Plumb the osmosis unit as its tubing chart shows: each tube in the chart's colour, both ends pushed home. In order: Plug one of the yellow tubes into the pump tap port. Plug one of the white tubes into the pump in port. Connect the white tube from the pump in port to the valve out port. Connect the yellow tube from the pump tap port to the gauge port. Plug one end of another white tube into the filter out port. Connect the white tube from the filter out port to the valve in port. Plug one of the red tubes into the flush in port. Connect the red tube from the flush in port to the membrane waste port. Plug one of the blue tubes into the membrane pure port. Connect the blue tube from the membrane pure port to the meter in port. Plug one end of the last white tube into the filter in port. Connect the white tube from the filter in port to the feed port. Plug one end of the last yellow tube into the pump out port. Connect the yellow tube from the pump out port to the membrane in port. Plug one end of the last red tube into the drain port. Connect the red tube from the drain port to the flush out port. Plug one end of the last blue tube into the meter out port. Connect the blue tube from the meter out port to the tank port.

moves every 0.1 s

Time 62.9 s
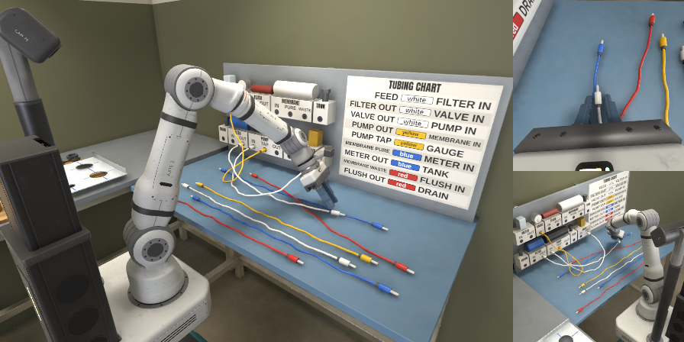C524 R559622463553580471451500413022e461526439

R500502499
hold
hold
R502503500
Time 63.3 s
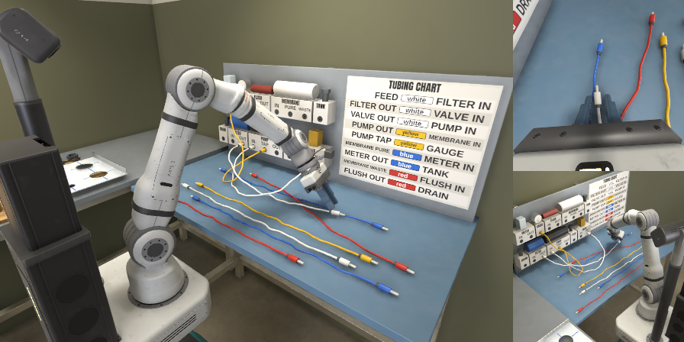C524 R559623463552580471451500413022e462526440

R504506499
R504509497
R502510496
R499509496
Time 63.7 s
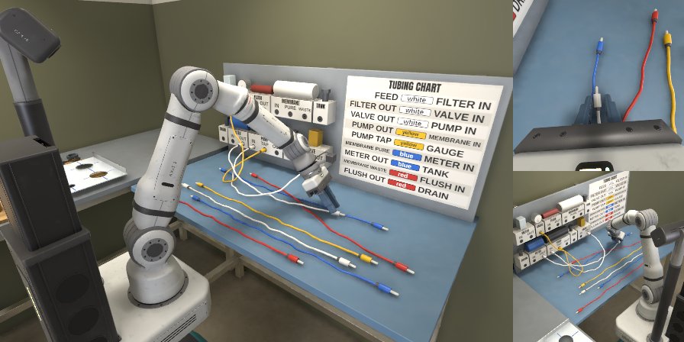C524 R561626462552580471451500413022e464527440

R497507496499500500500
R496506498
R498506501
hold
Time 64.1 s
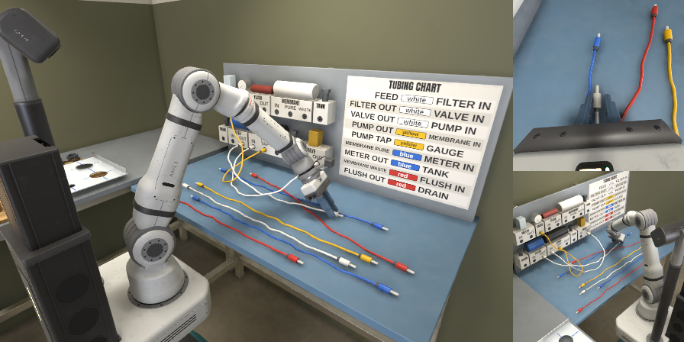C524 R560629461552580470451500413022e465528441

R500501501
hold
hold
hold
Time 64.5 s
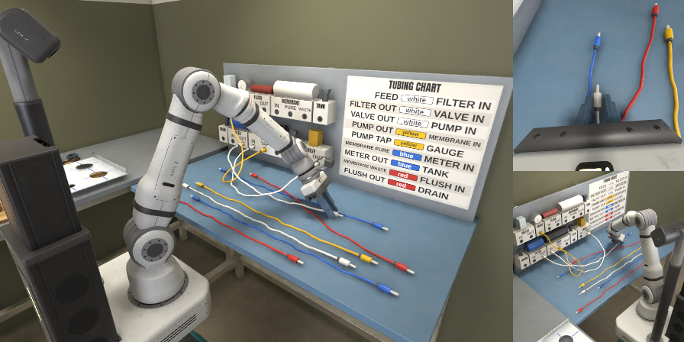C524 R560630461553580470451500413022e465528441

R500500500500500500478
hold
hold
hold
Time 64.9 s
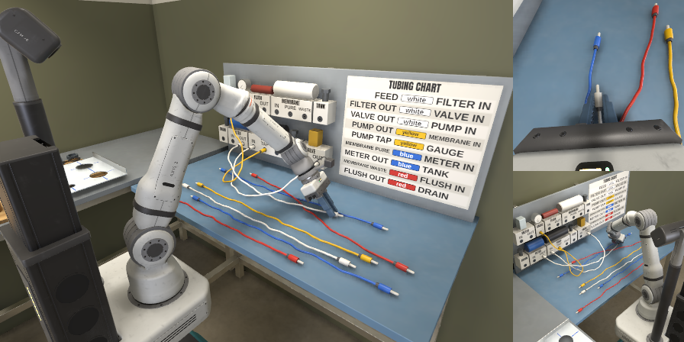C524 R560630461553580470451500413014e465528441

R499496501
R496488503500498500500
R492480507500495500500
R489477512500491500500
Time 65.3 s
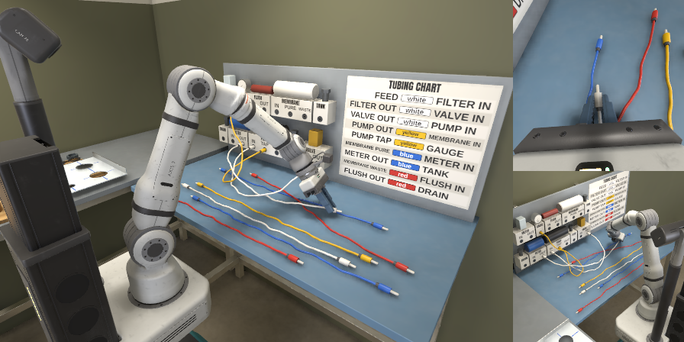C524 R558625463554580472454500411013e461526439

R487476518500487500500
R484476525500482500500
R482477530500479500500
R482478533501477500500
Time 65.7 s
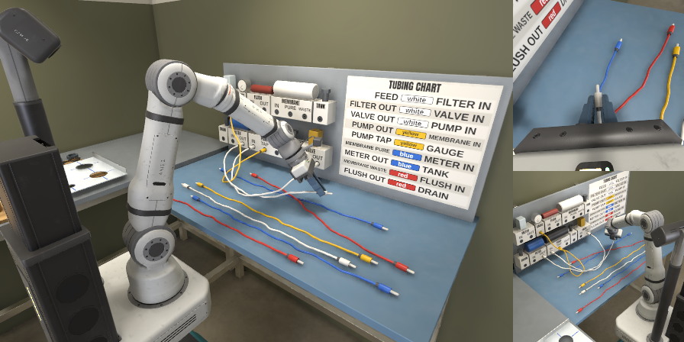C524 R551615473559580486478499403013e451522435

R482480535501475500500
R482482537500475500500
R484486539500475500500
R486490541500475500500
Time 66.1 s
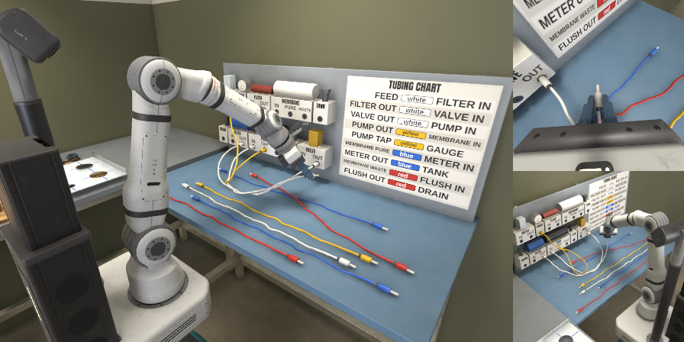C524 R544608487560580506510499401013e443520431

R486493542500475500500
R485496542500475500500
R486500540501475500500
R488503538501476500500
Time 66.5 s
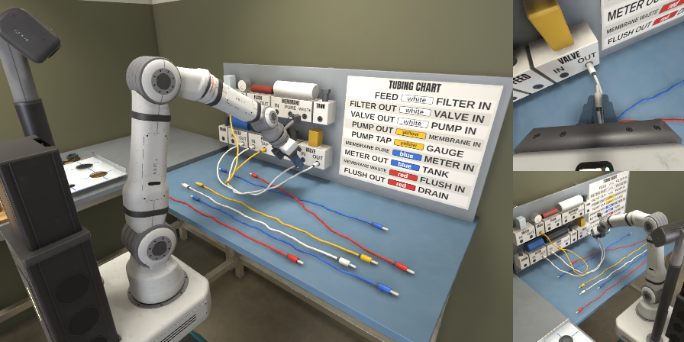C524 R538606505554580527546499411013e443521433

R492505534500479500500
R497508528500483500500
R501509522500486500500
R505509515500490500500
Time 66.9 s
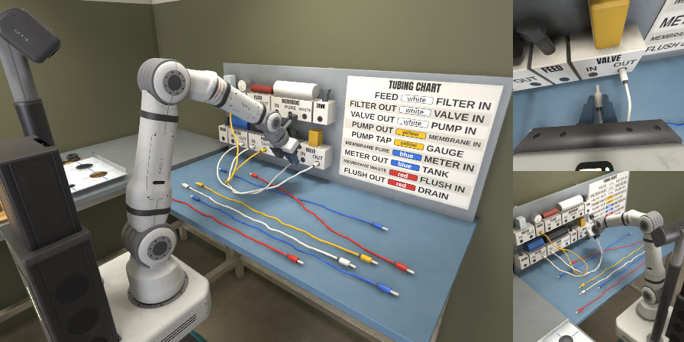C524 R535609519543580543571499430013e448522438

R506507509500494500500
R505504505
R502502502500499500500
R501500501
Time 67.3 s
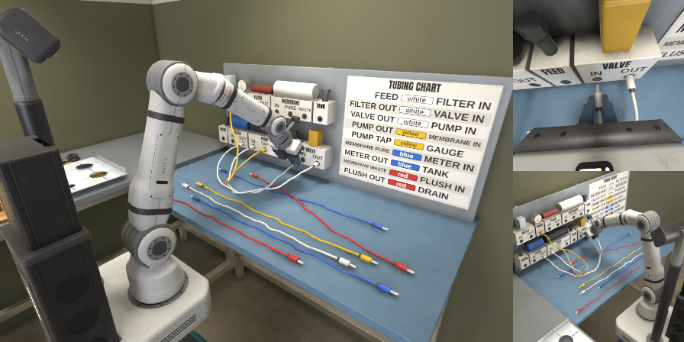C524 R537611522540580545575499434013e451523440

hold
hold
hold
R501500501
R503499503
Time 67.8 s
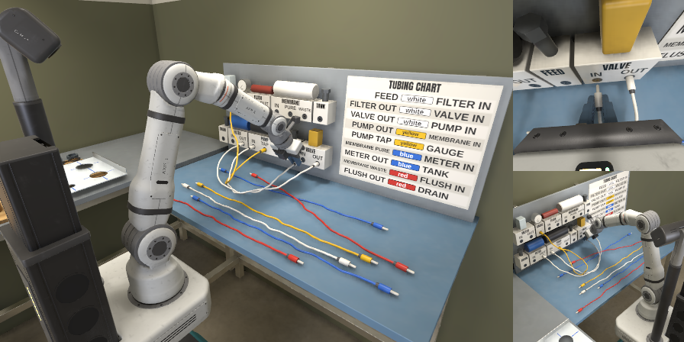C524 R537611523540580545575499434013e452523440

R504499504
R504500504
R504500504
R504500505
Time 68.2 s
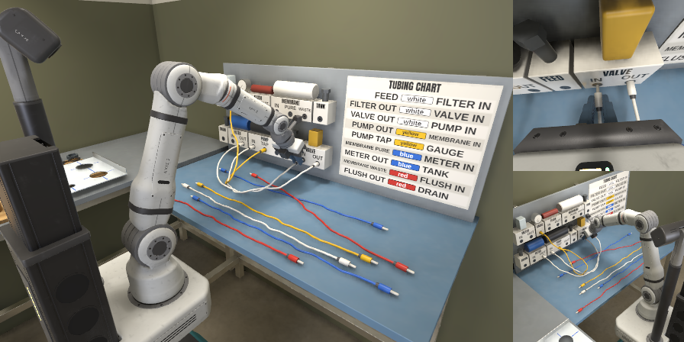C524 R539611525540580545575500434013e453524442

R504500505
R504500504
R504500504
R505500505
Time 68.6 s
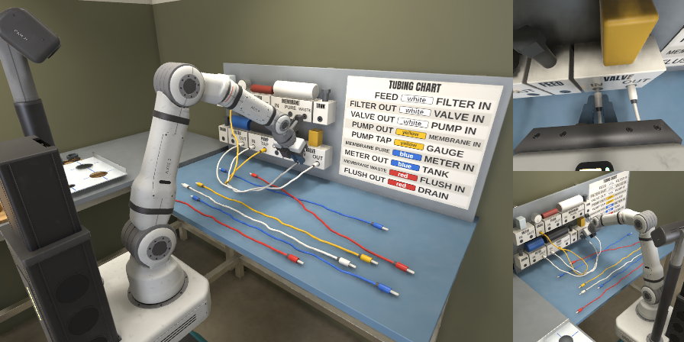C524 R540611526540580545575500434013e454525443

R505500506
R505500506
R506500507
R506500508
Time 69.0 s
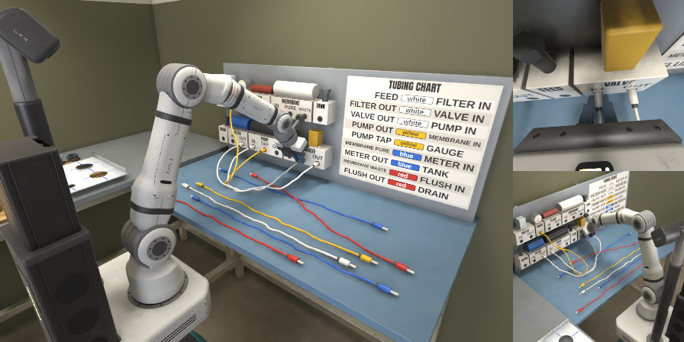C524 R541611528539580545575499434013e456526445

R506500507
R507500509
R501500501501500499500
hold
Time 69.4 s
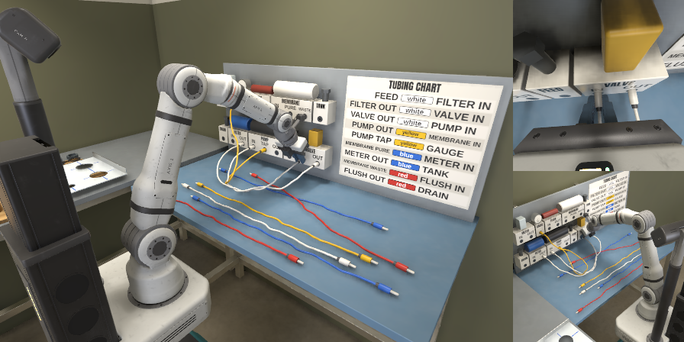C524 R541611528539580544576499434013e456526445

hold
hold
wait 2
R500500501501500500500
R500500500
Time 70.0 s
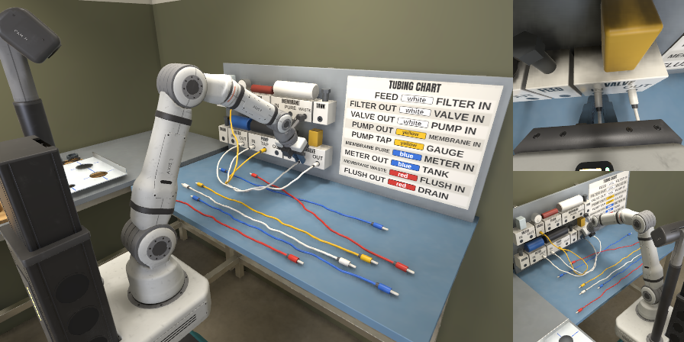C524 R541611528539580545575500434013e456526444

hold
hold
R500500500500500500514
R500500500500500500509
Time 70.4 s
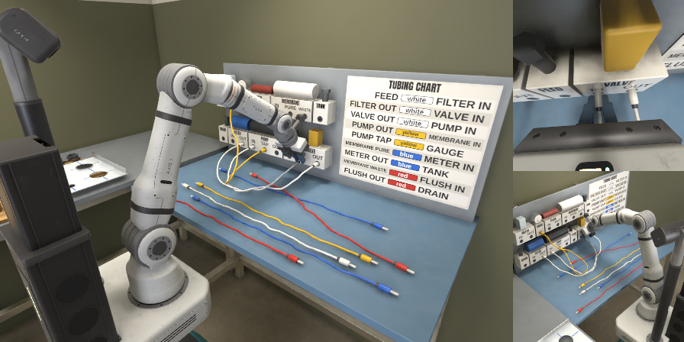C524 R541611528539580545576500434015e456526444

hold
hold
R498497498
R495494495500499500500
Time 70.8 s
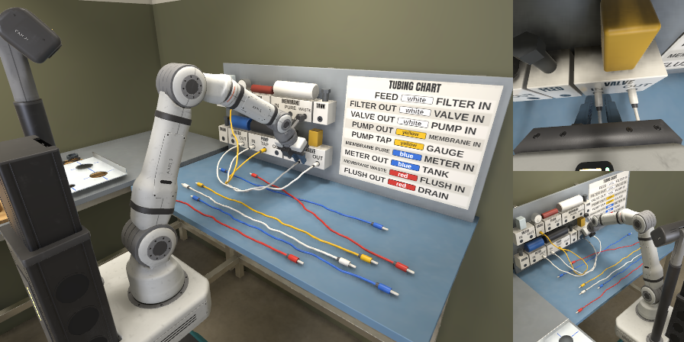C524 R541610527539580545576500435022e455525444

R492490492500497500500
R489489490500495500500
R486490490500491500500
R483494492500487500500
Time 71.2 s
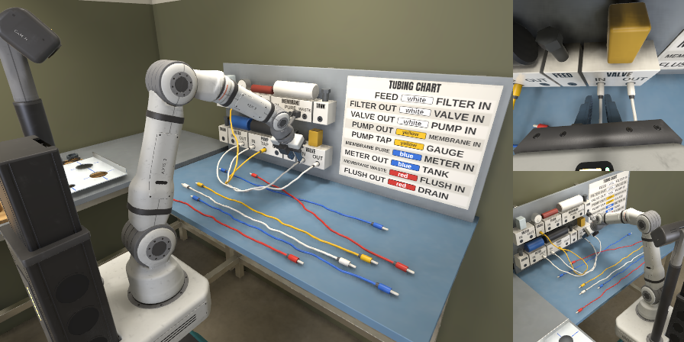C524 R536606523534580549582500443022e451523439

R482499495500483500500
R480503498500479500500
R479506500500477500500
R479508502500475500500
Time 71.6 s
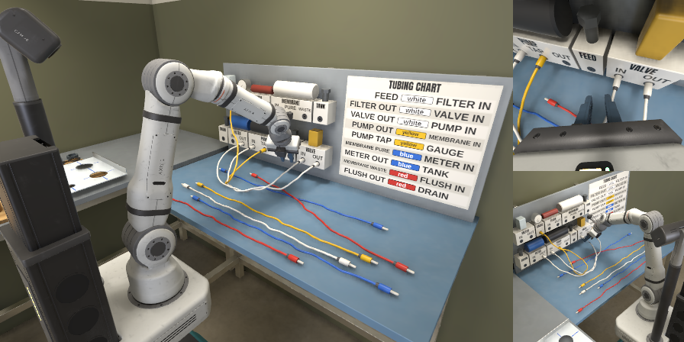C524 R528607522520580557594500467022e450522436

R479509502499474500500
R479510503499475500500
R479509503500475500500
R480508504500475500500
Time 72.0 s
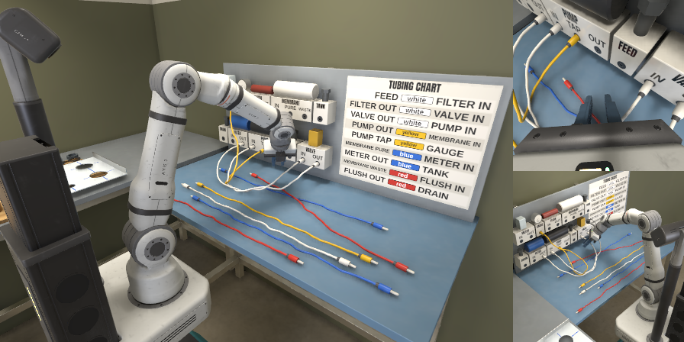C524 R519611523497580560600500505022e453523438

R481506505500475500500
R481507506500476500500
R483511507500478500500
R484516508500480500500
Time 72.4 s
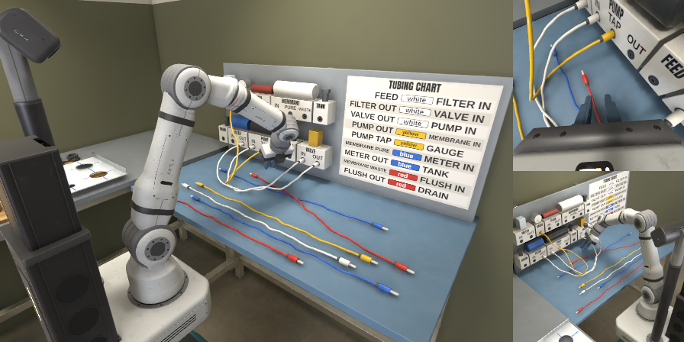C524 R510615526475580555590499543022e458526443

R484519510500482500500
R484520512500485500500
R483517514500489500500
R482510516500492501500
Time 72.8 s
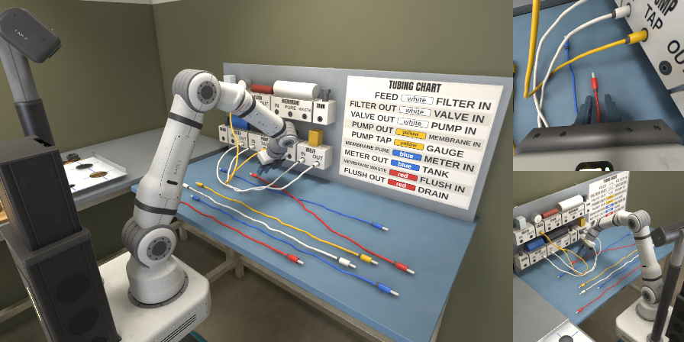C524 R502623532464580548580499560022e463530450

R483504515500494500500
R486501513500496500500
R490500509500497500500
R495500505
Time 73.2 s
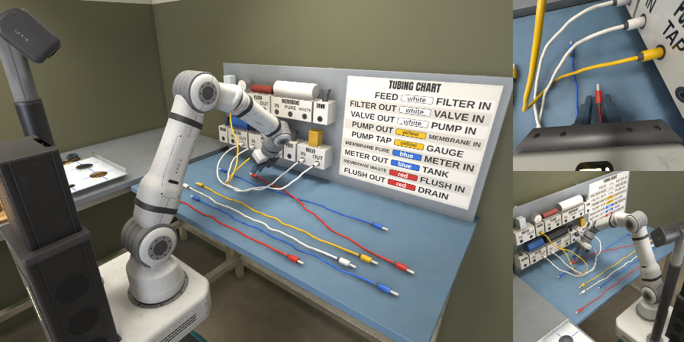C524 R497624536461580546576500565022e463531453

R498500502
hold
hold
hold
R499502501
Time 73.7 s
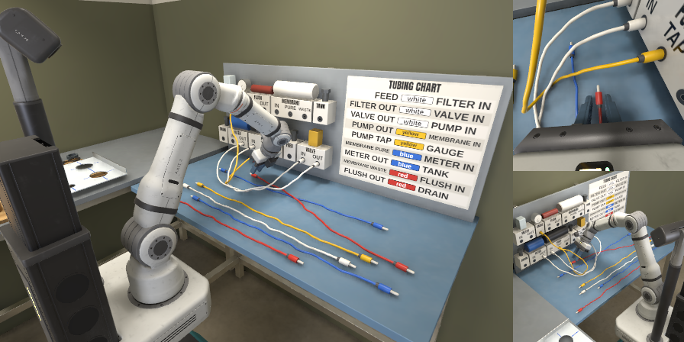C524 R497624537461580546576499565022e462531453

R498506502500499500500
R497510503
R498512502
R499511501
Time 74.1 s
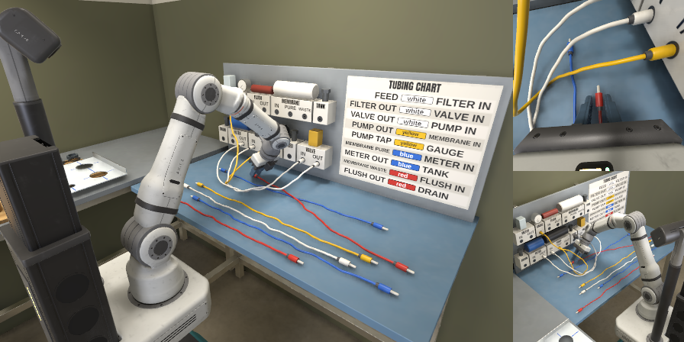C524 R496628538461580545575500566022e463532455

R500508500
R500504500
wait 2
R500500500500500500478
hold
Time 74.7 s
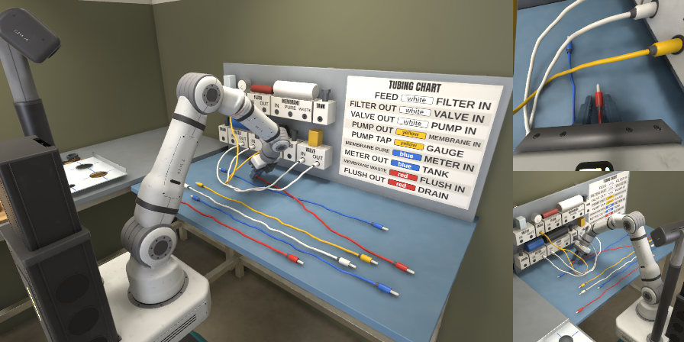C524 R496630538461580546575500566022e464532456

hold
hold
hold
hold
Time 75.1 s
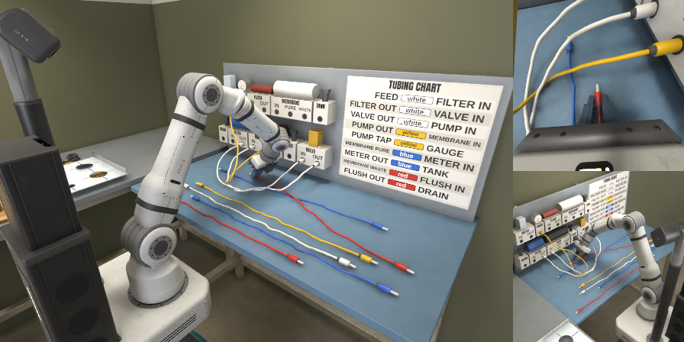C524 R496630538461580546575500566013e464532456

R502496498500501500500
R504487495500502500500
R506480488500504500500
R509477480500507501500
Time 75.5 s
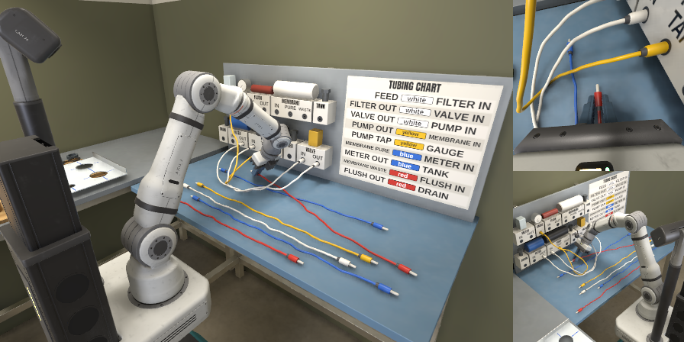C524 R497625535462580547577500563013e462530453

R510474474500511501500
R507470472500515500500
R499464475500518500500
R490458481499519500500
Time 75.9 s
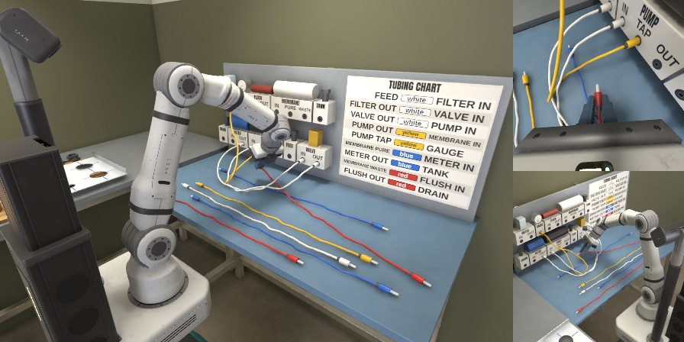C524 R500612524473579554589500545013e453524440

R481452490499519500500
R473447498500520500500
R470444502500520500500
R468443503500520500500
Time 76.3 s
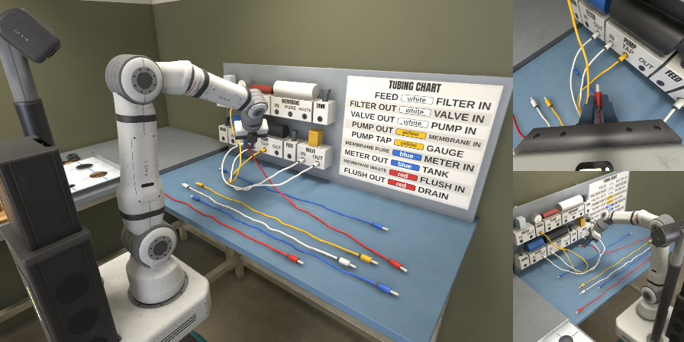C524 R490590522490580559599500517013e433519424

R469444505500520501500
R472447507501520501500
R479456515500520501500
R487466525500521501500
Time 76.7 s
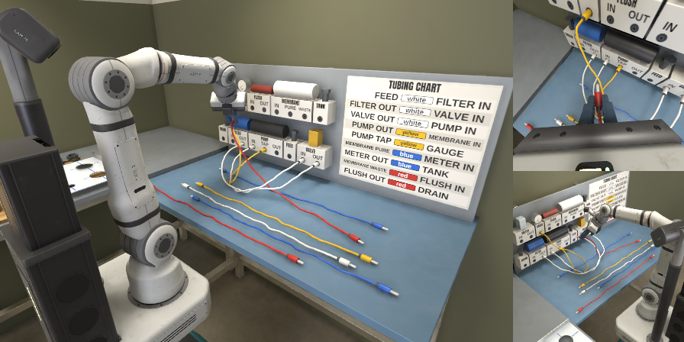C524 R478568525509580559599500486013e424519412

R497478537501521501500
R507490547501520501500
R514500553500520501500
R518506553500519500500
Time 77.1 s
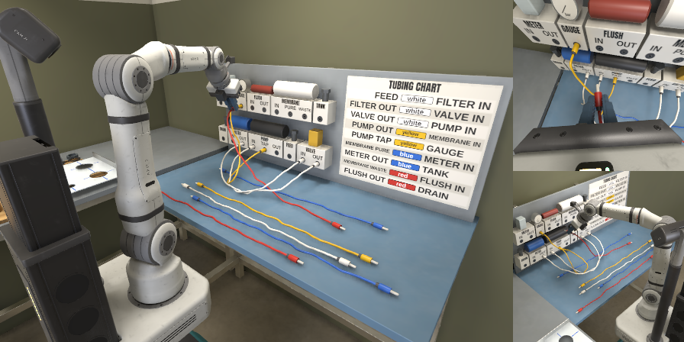C524 R480562544526581553590500457013e431519426

R518508547501517500500
R518510538501514500500
R515511528501511500500
R511509518501507500500
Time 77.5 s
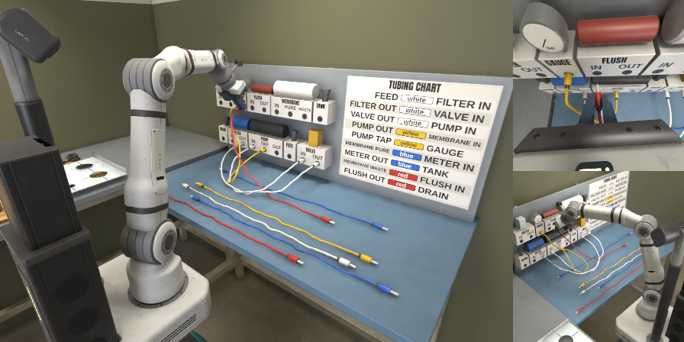C524 R487566561537580547579500438013e437522445

R507506510500504500500
R505503505500502500500
R502501502
hold
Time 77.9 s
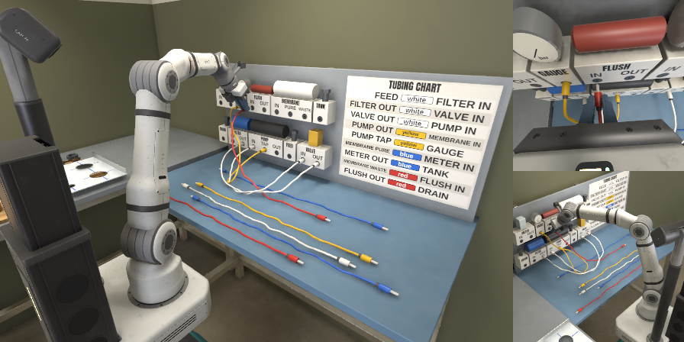C524 R489568564539580546576500435013e438524449

hold
R500500500
hold
hold
R501500501
